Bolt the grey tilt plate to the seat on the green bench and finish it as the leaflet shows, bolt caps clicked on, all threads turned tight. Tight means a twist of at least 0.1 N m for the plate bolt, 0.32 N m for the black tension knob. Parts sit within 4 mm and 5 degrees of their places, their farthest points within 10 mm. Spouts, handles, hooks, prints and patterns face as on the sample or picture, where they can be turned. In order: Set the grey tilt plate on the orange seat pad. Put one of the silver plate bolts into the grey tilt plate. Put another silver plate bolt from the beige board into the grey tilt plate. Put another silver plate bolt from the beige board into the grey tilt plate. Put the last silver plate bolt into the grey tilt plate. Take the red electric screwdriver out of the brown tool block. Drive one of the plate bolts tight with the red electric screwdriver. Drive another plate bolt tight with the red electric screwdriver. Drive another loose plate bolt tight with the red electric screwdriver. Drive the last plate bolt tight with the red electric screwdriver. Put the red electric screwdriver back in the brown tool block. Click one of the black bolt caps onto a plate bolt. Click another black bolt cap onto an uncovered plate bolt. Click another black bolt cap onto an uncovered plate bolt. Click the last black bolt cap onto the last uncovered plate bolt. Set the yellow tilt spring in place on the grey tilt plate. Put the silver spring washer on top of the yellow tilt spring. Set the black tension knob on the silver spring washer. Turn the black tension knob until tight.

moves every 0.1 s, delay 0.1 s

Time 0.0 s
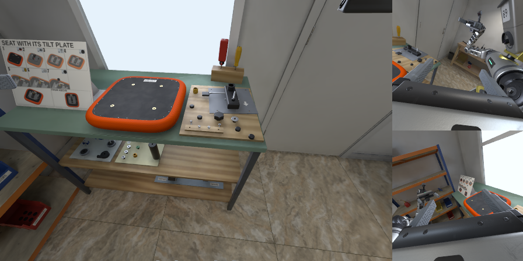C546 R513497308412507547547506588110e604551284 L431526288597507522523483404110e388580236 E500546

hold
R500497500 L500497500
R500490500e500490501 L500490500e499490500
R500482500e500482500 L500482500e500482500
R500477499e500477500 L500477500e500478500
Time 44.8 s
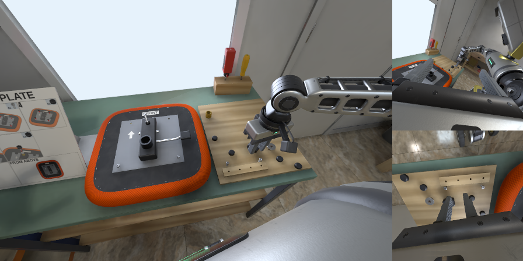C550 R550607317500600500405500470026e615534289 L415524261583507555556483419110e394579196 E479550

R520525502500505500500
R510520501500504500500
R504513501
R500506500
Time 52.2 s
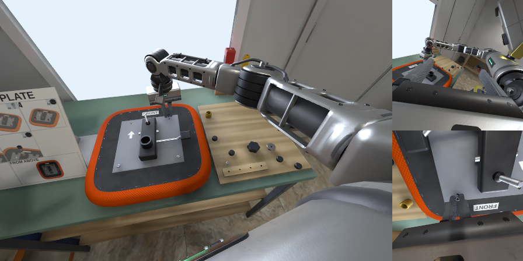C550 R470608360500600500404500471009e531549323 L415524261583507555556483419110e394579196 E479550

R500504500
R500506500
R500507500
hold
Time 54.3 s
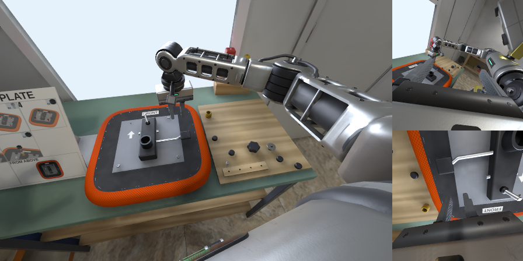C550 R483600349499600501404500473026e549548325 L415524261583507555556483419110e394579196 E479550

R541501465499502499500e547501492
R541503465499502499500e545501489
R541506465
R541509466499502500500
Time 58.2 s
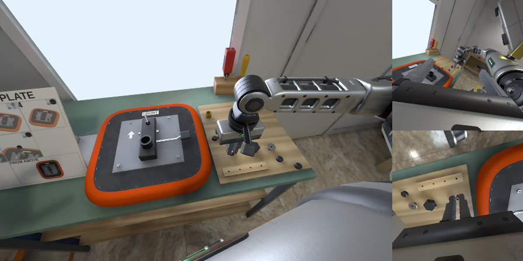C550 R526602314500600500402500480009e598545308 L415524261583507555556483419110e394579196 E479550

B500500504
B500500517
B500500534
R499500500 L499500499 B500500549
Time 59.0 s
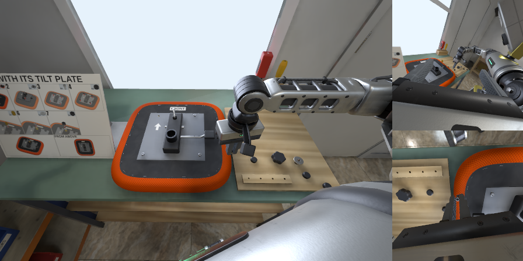C550 R526603314500600500402500480009e598545308 L414524261583507556556483419110e394579196 E479550

B500500546
B500500531
B500500514
R501500500 L501500501
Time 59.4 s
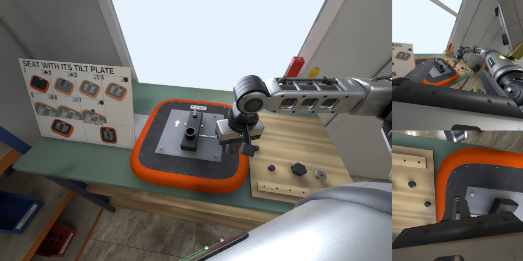C550 R526603314500600500402500480009e598545308 L414524261583507556556483419110e394579196 E479550

hold
hold
hold
R497490503
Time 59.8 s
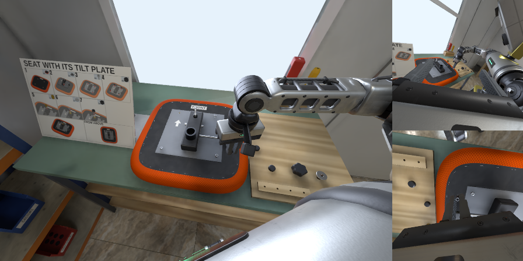C550 R526603314500600500402500480009e598545308 L415524261583507555556483419110e394579196 E479550

R493480507
R484474517
R475473526
R470477531
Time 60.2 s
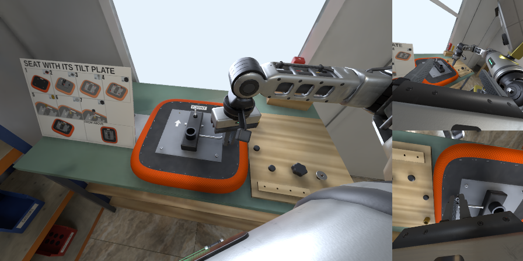C550 R521594319500600500402500480009e594544311 L415524261583507556556483419110e394579197 E479550

R468483534
R468488537
R468492538
R468497539
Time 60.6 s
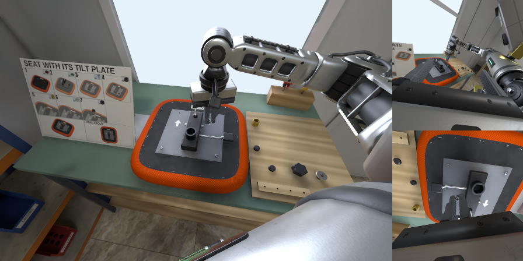C550 R505586336500600500402500480009e575544322 L415524261583507556556483419110e394579196 E479550

R469500539e464495512
R470504540e463494510
R470507540
R471513539
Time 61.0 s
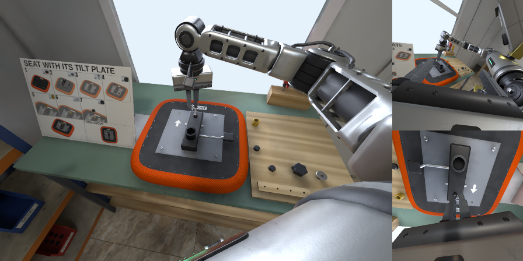C550 R493587351501600499402500480009e562542326 L415524261583507556556483419110e394579196 E479550

R473518538
R478525532
R483530524
R490529514
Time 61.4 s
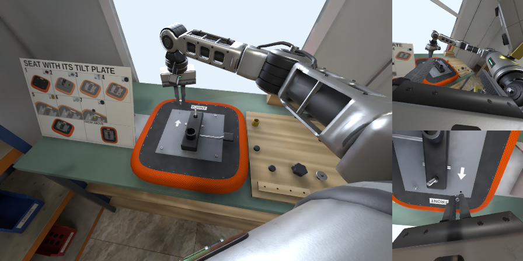C550 R482596365500600499402500480009e544543326 L415524261583507556556483419110e394579196 E479550

R496523507
R500515503500501500500
R500508501
R500503500
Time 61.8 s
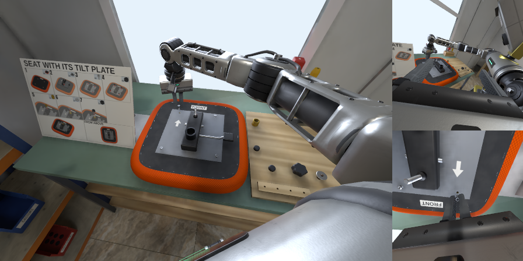C550 R480604368500600500402500481009e537546325 L415524261583507556556483419110e394579196 E479550

hold
hold
hold
R501505500
R502510500
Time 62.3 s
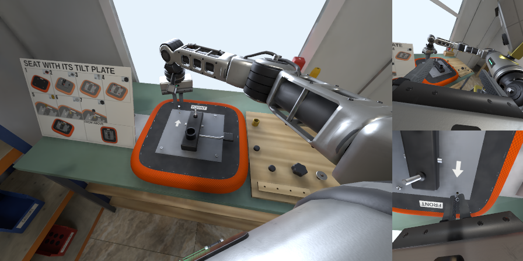C550 R480605368500600500402500481009e537546325 L415524261583507555556483419110e394579196 E479550

R501511500
R500510500
R500509500
R500508500
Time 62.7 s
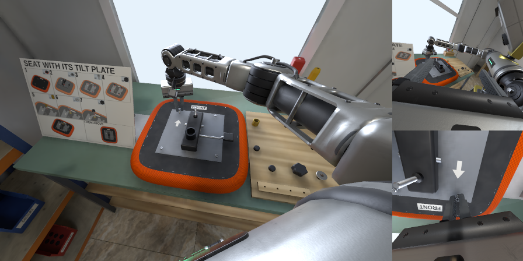C550 R481609368500600500402500481009e537548324 L415524261583507555556483419110e394579196 E479550

hold
hold
hold
R500500500
R500495500
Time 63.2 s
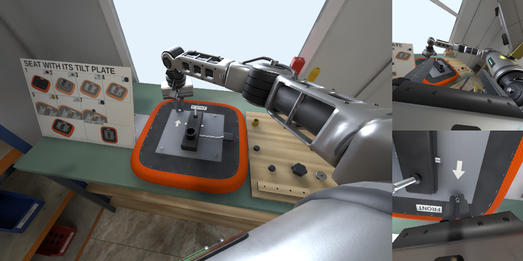C550 R480610368500600500402500481009e537549324 L415524261583507556556483419110e394579197 E479550

R500494501
hold
R499501500
R499504500
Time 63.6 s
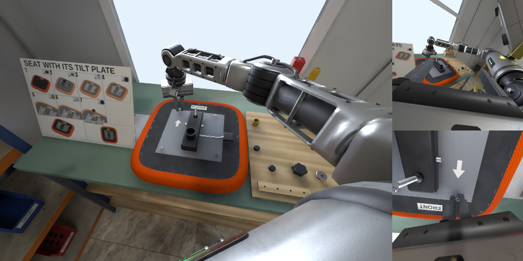C550 R481608369500600500402500481009e537548324 L415524261583507555556483419110e394579197 E479550

R500507500
R500507500
R500504500
hold
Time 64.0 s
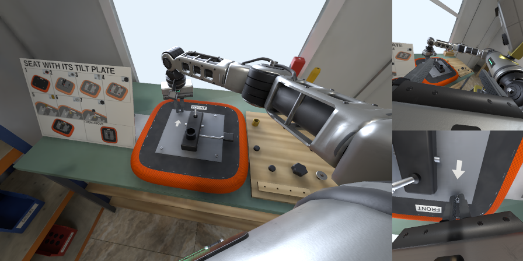C550 R480611368500600500402500481009e536549324 L415524261583507555556483419110e394579196 E479550

hold
R500503500
R500504500500500501517
R501503500
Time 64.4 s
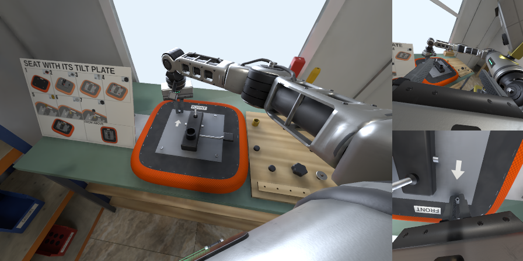C550 R480612368500600500402500481009e536550324 L415524261583507555556483419110e394579196 E479550

R501501500500500500500
hold
R500499500
R499492500
R500484500500500500540e504490503
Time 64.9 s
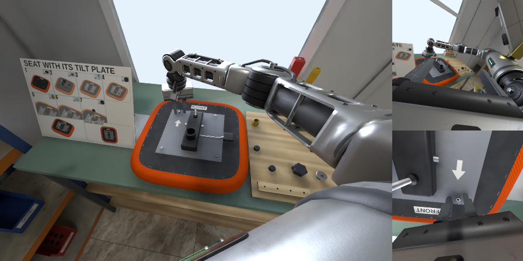C550 R481612368500600500402500481026e537550324 L415524261583507555556483419110e394579196 E479550

R502475501501501500540
R506468502503502499529
R514461503504503499500
R522457504504504499500
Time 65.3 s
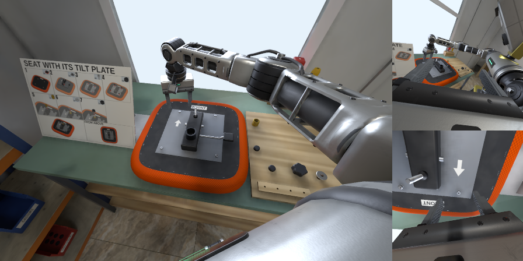C550 R482602369500600502402501482070e540545325 L415524261583507555556483419110e394579196 E479550

R530459506504504499500
R535463507504504499500
R540467508505504499500e536483500
R543471508505504499500
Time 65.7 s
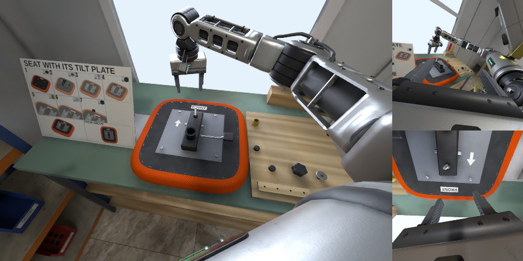C550 R496582372502600510401503489070e557536327 L415524261583507555556482419110e394579196 E479550

R545475508504504500500
R546478509504504500500
R548480509505504499500
R549481510505504499500
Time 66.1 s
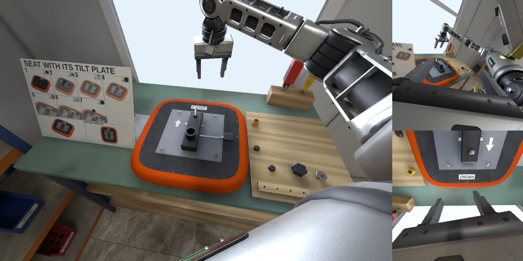C550 R513572375503599516400504495070e569533325 L415524261583507555556483419110e394579196 E479550

R549483510505504500500
R549486510504504500500
R550488511504504499500e529493485
R550489511505504499500
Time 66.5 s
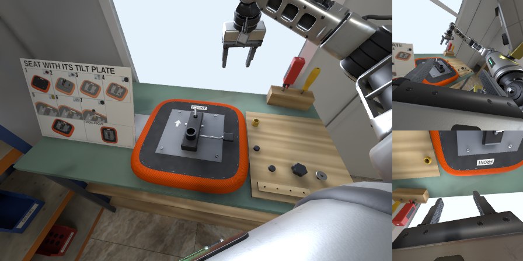C550 R538564380505597524400504502070e586530318 L415524261583507555556483419110e394579196 E479550

R551491511505504500500
R551493512505504500500
R551494512505504500500
R551496512505504500500
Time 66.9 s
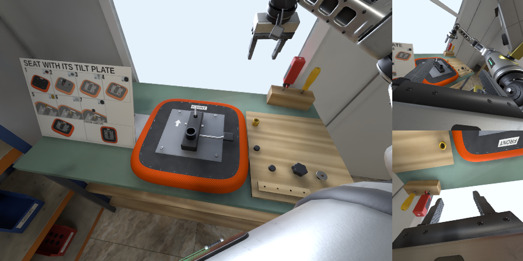C550 R557560385506595530400504507070e594529313 L415524261583507555556483419110e394579197 E479550

R551498513505504500500
R551499514506504500500
R550503515506504500500
R549506515505504500500e509498493
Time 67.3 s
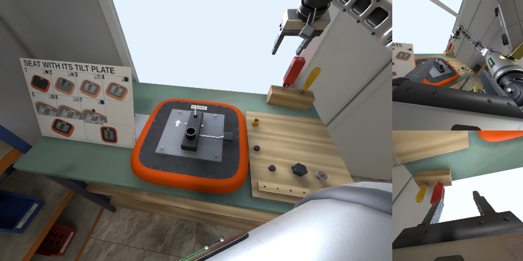C550 R582559392508592538401502514070e603530306 L415524261583507555556483419110e394579196 E479550

R544510516505504500500
R537514517505504500500
R525517515504503500500
R513515512504502501500
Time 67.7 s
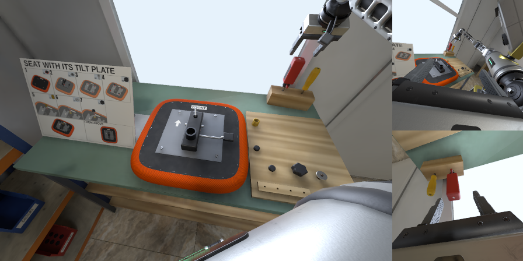C550 R599564398510590543402501520070e604530305 L415524261583507556556483419110e394579197 E479550

R505510507
R502505503
hold
hold
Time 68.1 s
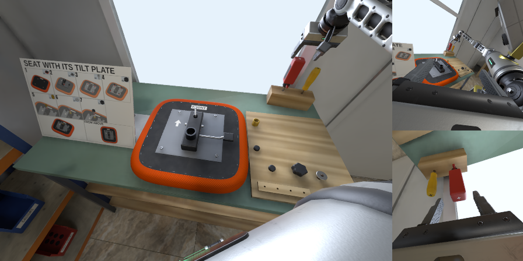C550 R603569402509588546402499521070e603531305 L415524261583507555556483419110e394579196 E479550

hold
R500510502500502499500
R501521506500503499500
R502529511500503500500
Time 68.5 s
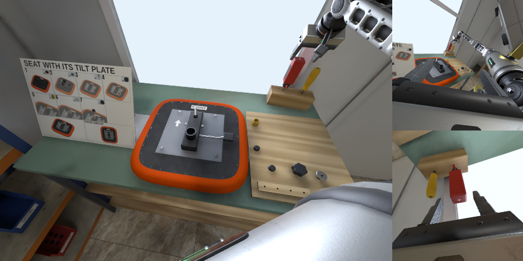C550 R603572402511588546403500523070e603532306 L415524261583507555556483419110e394579197 E479550

R503530515
R502524513500501500500
R501516508
R501509504
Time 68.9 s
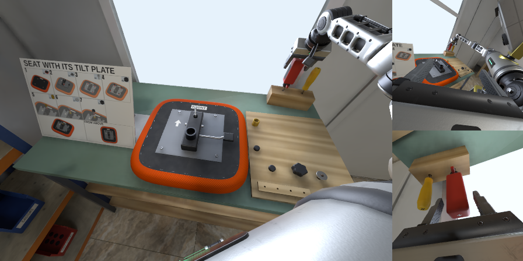C550 R604584408512588545403500526070e597536311 L415524261583507556556482419110e394579196 E479550

R501505503
hold
hold
hold
R500500500500500500460
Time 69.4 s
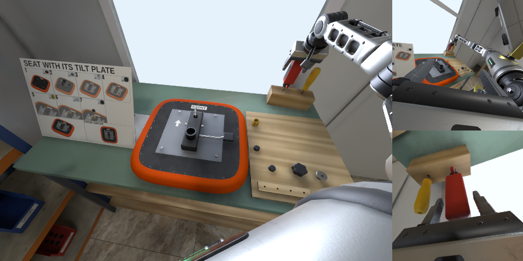C550 R604585409512588545403500525070e595537312 L415524261583507555556483419110e394579196 E479550

R500500500500500500460
R500500500500500500460
R500500500500500500460
hold
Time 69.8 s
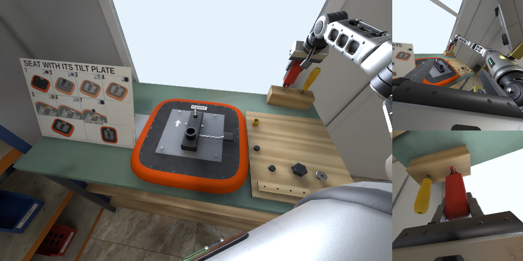C550 R604585409512588545403500525042e595537312 L415524261583507555556483419110e394579196 E479550

hold
R500495500
R500487500
R500475499
R500467499
R500461500
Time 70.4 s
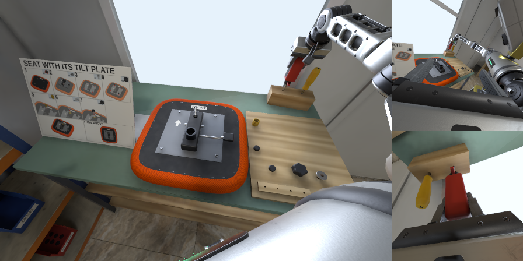C550 R604580408512588545403500525042e596535311 L415524261583507555556482419110e394579196 E479550

R499460500
R495462498500499500500e500484501
R488467494500497500500
R477473488500495500500
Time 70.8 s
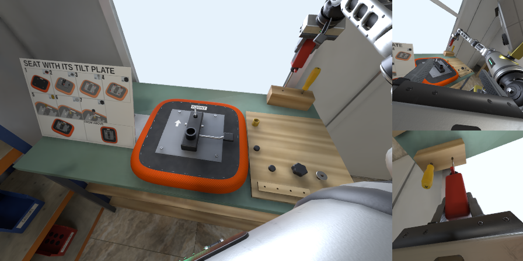C550 R603564408512588545403500525042e595529312 L415524261583507555556482419110e394579196 E479550

R465478482500493500500
R457482478499493500500
R453487476499493500500
R451491476499492501500
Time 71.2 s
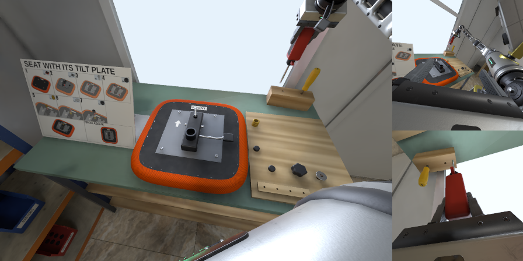C550 R590554401508589546401501516042e599528309 L415525261583507555556483419110e394579196 E479550

R451494476499492501500
R451496476500492500500e502498498 Le499500500
R451498475500492500500e500498500
R451499475499492501500e497499503
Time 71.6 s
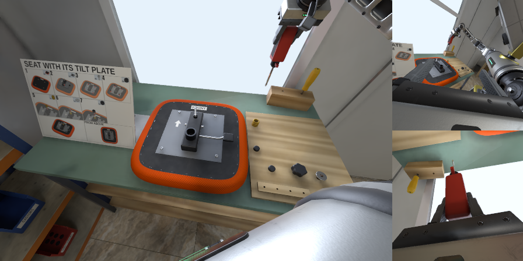C550 R568551391503589546400501504042e601528307 L415525261583507555556483419110e394579196 E479550

R450500476499492501500
R450502476500492501500
R451504475500492500500
R452506476500492500500
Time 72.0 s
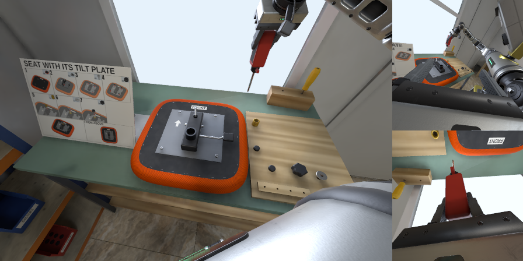C550 R547551380496589545400500493042e599528309 L415524261583507555556483419110e394579196 E479550

R452509476501492500500
R455512477501492501500e487502511
R460516480500492501500e487503509
R469518485500493500500e488505508
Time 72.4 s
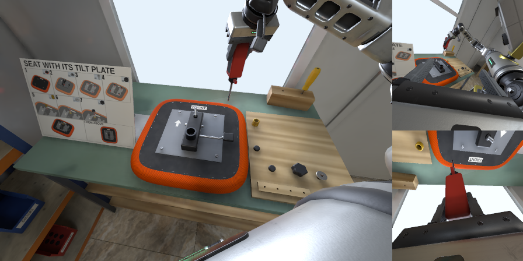C550 R527555369491589546402500481042e593529314 L415524261583507555556482419110e394579196 E479550

R481519491501494500500
R491514495
R498508498500499500500
hold
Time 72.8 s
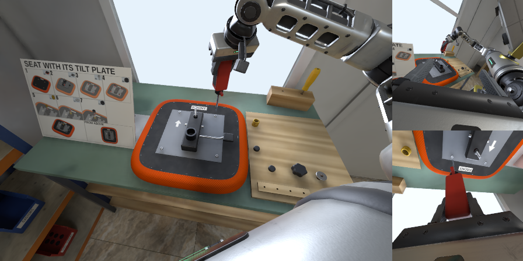C550 R517564364487588545404500473042e590532316 L415525261583507555556483419110e394579196 E479550

R500500500
hold
hold
R501505500
R501510500
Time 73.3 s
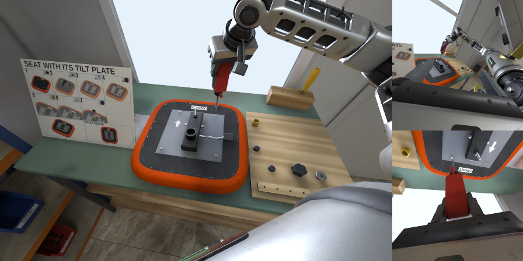C550 R517565364487588545404500472042e591533316 L415525261583507555556482419110e394579196 E479550

R501510500
R500507500
R500505500
R500504500
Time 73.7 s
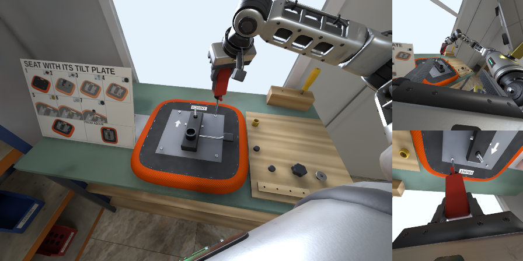C550 R517569365487588545404500472042e591534315 L415525261583507555556483419110e394579196 E479550

hold
hold
hold
R500505500
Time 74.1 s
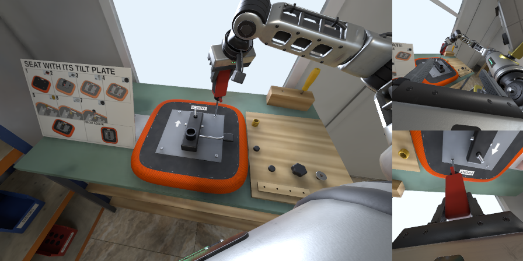C550 R517570365487588545404500472042e591534315 L415525261583507555556483419110e394579196 E479550

R500509500
hold
R500510501
hold
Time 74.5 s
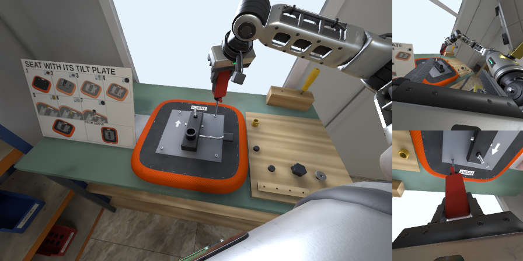C550 R517570365487588546404500472042e591535316 L415525261583507556556483419110e394579197 E479550

hold
R500510501
hold
R500510501
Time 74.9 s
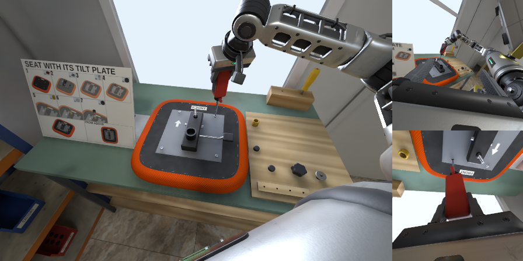C550 R518570365487588546404500472042e591535315 L415525261583507555556483419110e394579197 E479550

hold
R500510501
hold
R500510501
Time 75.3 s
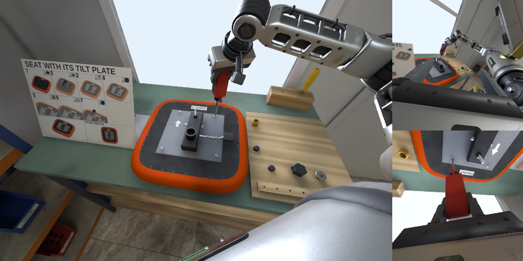C550 R518570365487588546404500472042e591535315 L415525261583507555556483419110e394579197 E479550

hold
hold
R500510501
hold
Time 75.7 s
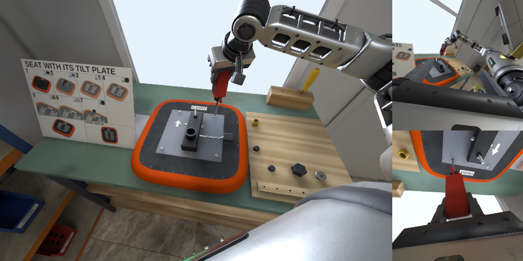C550 R517570365487588546404500472042e591535315 L415525261583507556556483419110e394579197 E479550

hold
hold
hold
R500509501
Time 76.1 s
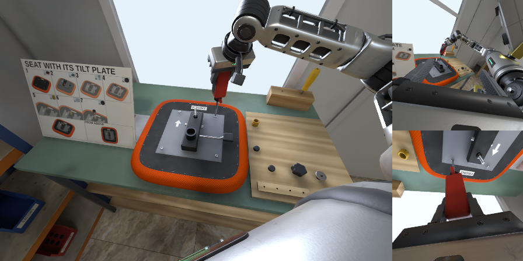C550 R517571365487588546404500472042e591535315 L415525261583507556556483419110e394579197 E479550

R500509501
R500509501
R500509501
R500509501
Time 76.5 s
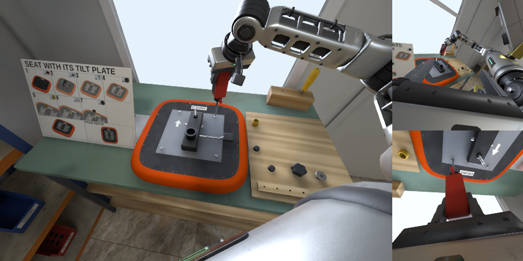C550 R517571365487588546404500472042e591535315 L415525261583507555556483419110e394579197 E479550

hold
R500509501
hold
hold
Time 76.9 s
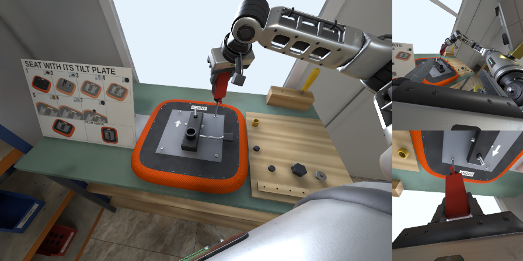C550 R517571365487588545404501471042e591535315 L415525261583507555556483419110e394579197 E479550

hold
R501510502
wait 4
R499506501500500500500
R498503500500498499500
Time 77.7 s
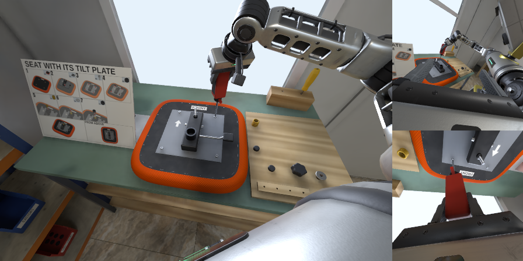C550 R517571365487588545404501471042e591535315 L415525261583507556556483419110e394579197 E479550

R497499500500497498500
R497495500501497498500
R498487500
R498479500
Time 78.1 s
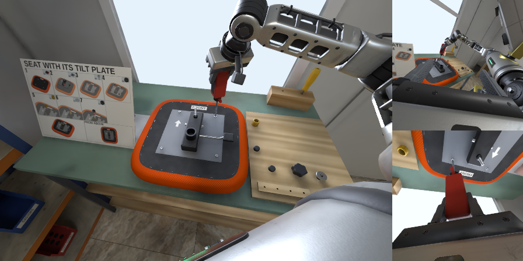C550 R516570364487588545406503467042e590535315 L415525261583507555556482419110e394579196 E479550

R491478501500498501500
R480480503499496501500
R468485506499495500500e472492516
R458489507500495501500e466494517
